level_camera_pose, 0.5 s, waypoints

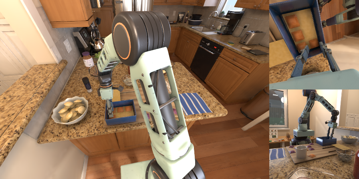R -150 546 379, 4 97 -24, 16 -25 -96, 47. Base. Camera 1553, 0 68 73, 100 0 0
R463636345504597476516475404047 B500500500

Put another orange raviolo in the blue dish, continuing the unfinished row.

R482626357502598481514481403047
